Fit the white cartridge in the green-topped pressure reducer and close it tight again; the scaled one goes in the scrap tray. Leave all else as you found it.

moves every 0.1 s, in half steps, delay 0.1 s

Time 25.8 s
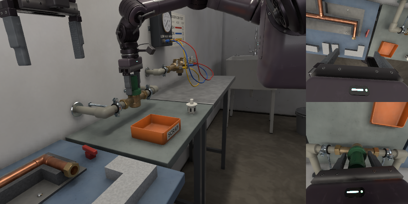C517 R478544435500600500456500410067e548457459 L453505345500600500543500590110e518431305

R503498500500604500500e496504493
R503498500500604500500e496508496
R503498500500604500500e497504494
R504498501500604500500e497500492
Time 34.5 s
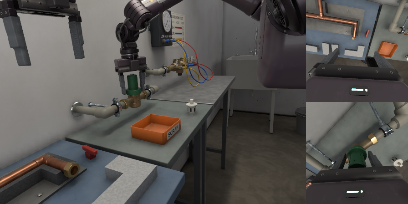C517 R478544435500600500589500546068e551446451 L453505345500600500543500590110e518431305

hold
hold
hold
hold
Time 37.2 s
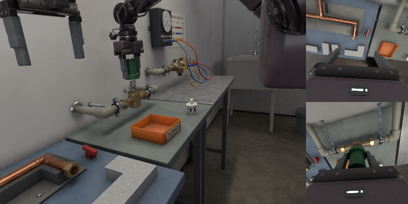C517 R478529435500600500561500579057e556436446 L453505345500600500543500590110e518431306

hold
R510492499500508500500
R521488496500516500500
R540490488500518500500
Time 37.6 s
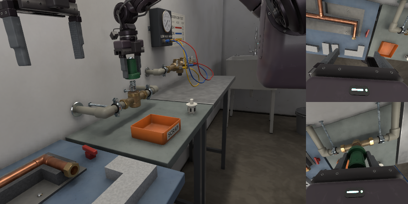C517 R479528435500600500564500576057e557436446 L453505345500600500543500590110e518431306

R555494484500518500500
R569504481500518500500
R575516478500516500500
R571534480500516500500
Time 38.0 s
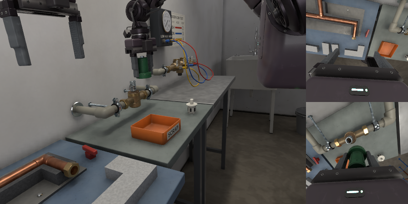C517 R491528431500600500574500567057e563431451 L453505345500600500543500590110e518431305

R561552481499518499500
R542568485499518499500
R527576493500518500500
R514580497500518500500
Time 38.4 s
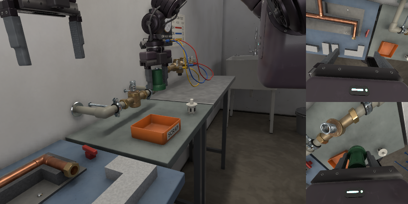C517 R502541427501600500583499556057e564433459 L453505345500600500543500590110e518431306

R506578500500518500500
R503572500499516501500
R503566500500516503500
R503554500501518501500e473548510
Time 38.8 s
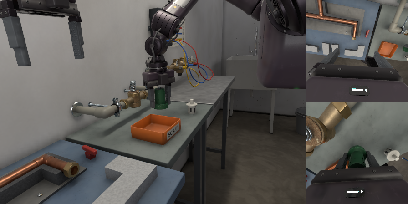C517 R503558427501600500590499544057e557443461 L453505345500600500543500590110e518431306

R503542500500518500500e478550517
R503530503500514500500
R503520503500508500513
hold
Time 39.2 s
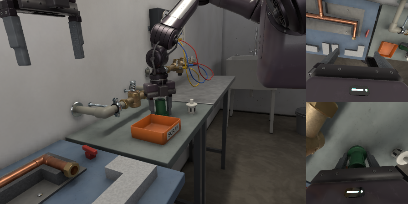C517 R503568427501600500594499533057e552452464 L453505345500600500543500590110e518431305

R503502500
hold
hold
hold
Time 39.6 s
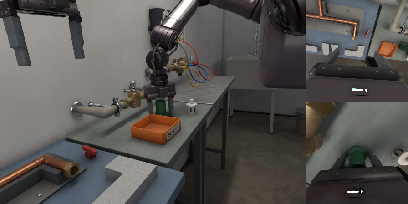C517 R503568427501600500594499533070e552453464 L453505345500600500543500590110e518431306

hold
hold
R503472500
R501442501
R501420501
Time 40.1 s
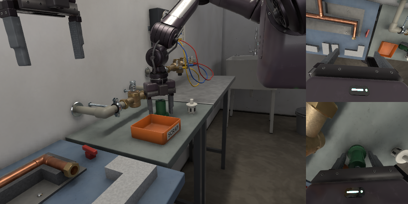C517 R503564427501600500594499533070e552452464 L453505345500600500543500590110e518431306

R503410500
R503402500
R501400501500500500492
R489406506
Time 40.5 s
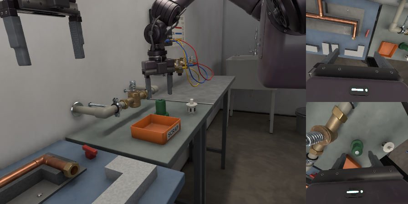C517 R503544427501600500594499533070e560441464 L453505345500600500543500590110e518431305

R473418510500502500468
R449440517
R428464525500500500500
R420484528
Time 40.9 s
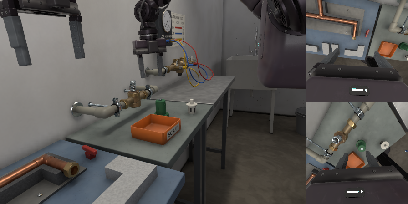C517 R494528430500600500595500532049e563435460 L453505345500600500543500590110e518431306

R422500528
R442514522
R466524514
R487530507
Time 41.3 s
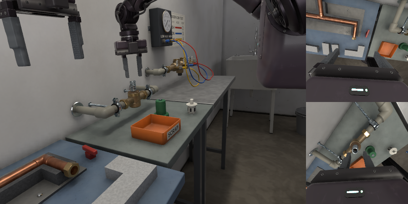C517 R479529435501600500595499533038e555440451 L452505345500600500543500590110e518431306

R500532503
R504532501
R504526501
R503516500
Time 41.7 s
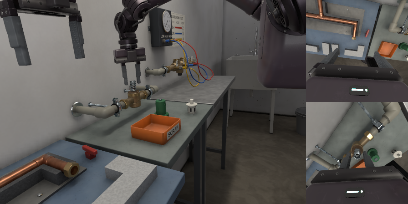C517 R478536436501600500595499533038e552444451 L453505345500600500543500590110e518431305

R503504500
hold
R506496500500500500462
R504498501
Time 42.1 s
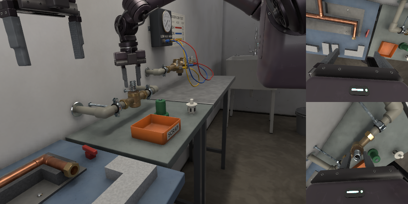C517 R477538435500600500595500533038e552445452 L453505345500600500543500590110e518431305

hold
hold
hold
hold
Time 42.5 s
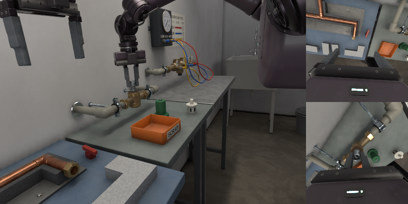C517 R478538435501600500595499533023e552444451 L453505345500600500543500590110e518431305

R504496501
R504488501
R503476500
R503464500
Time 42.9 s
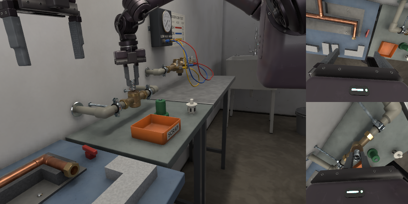C517 R478536436501600500595499533022e552444451 L453505345500600500543500590110e518431305

R503458500
R503472500
R504490501
hold
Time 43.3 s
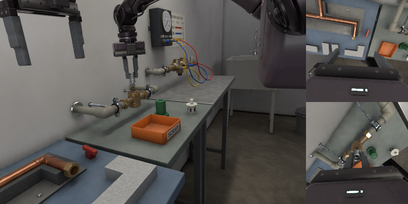C517 R478530435501600500595499533022e554441450 L453505345500600500543500590110e518431305

hold
R509496503
R516494504
R527496510
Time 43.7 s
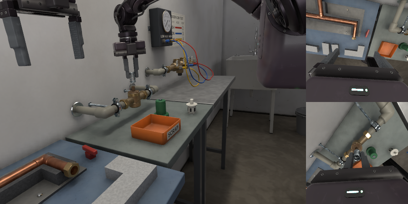C517 R478529436501600500595499533022e554440450 L453505345500600500543500590110e518431306

R540500514
R554506519
R564514521
R569526523
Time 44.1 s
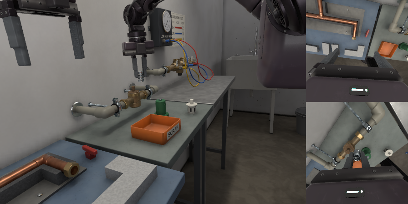C517 R487530439500600500595500533022e559437457 L453505345500600500543500590110e518431305

R572538523
R569550523
R565560522
R555564518
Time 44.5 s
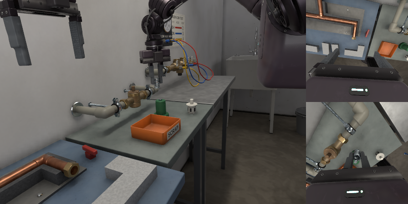C517 R503540444500600500594500533022e567437469 L453505345500600500543500590110e518431306

R545566514e500534537
R531564511e489546534
R518562507e483544523
R509554503e480542514
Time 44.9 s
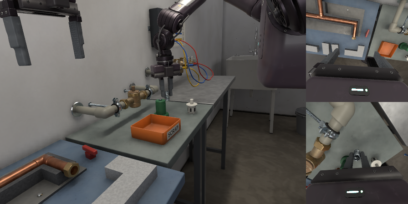C517 R511555447501600500595499533022e568444478 L453505345500600500543500590110e518431305

R506544500e483542514
R503530500e487532510
R503518500500500500516
R503508500
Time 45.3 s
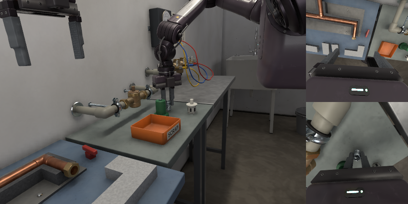C517 R511564447501600500595499532022e565453481 L453505345500600500543500590110e518431306

R503502500
hold
hold
hold
R501478501
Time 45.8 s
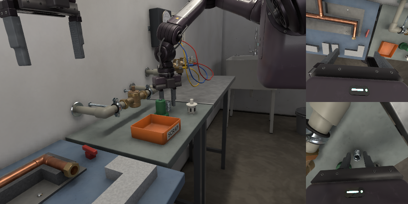C517 R511565447501600500595499533038e564453481 L453505345500600500543500590110e518431306

R501456501
R503440500
R503432500
R491424497
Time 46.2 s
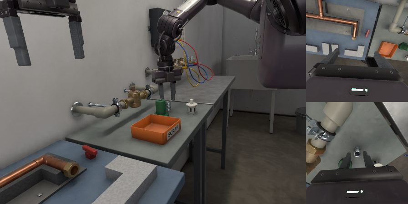C517 R511556447501600500595499533038e567449481 L453505345500600500543500590110e518431306

R477424492500500500494
R455430483
R433438477500500500492
R416454471
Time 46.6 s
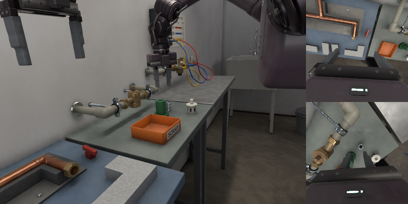C517 R505540445500600500595500533038e569442476 L453505345500600500543500590110e518431306

R408470468
R415488470
R426500475
R450510485
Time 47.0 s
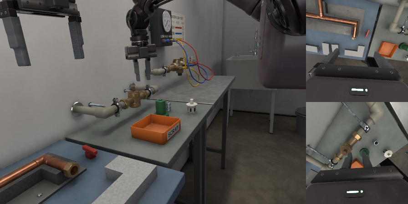C517 R486533438501600500594499533030e556443461 L453505345500600500543500590110e518431306

R472518492
R490524499
R500528500
R504528501
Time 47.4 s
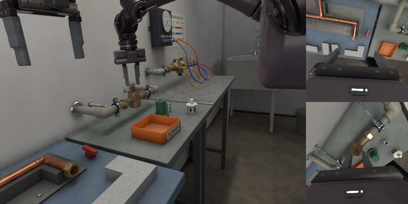C517 R478537435501600500594499533030e550448454 L453505345500600500543500590110e518431306

R503522500
R503512500
hold
R504498501
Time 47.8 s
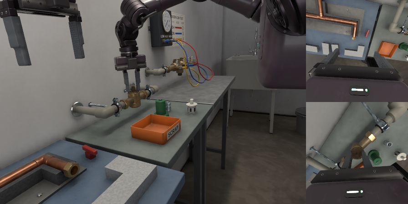C517 R477542435501600500594499533030e549450455 L453505345500600500543500590110e518431306

R504498501500500500470
hold
hold
hold
hold
